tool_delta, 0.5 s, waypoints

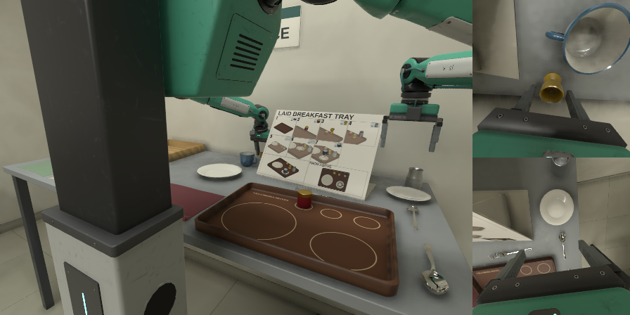R 506 148 716, 0 100 0, 86 0 -50, 110. L 140 288 1182, 16 97 19, -77 0 63, 62. Base. Camera 335, 0 25 97, 100 0 0

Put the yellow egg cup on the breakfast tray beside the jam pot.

R500500500500500500500 L500500518500499500500
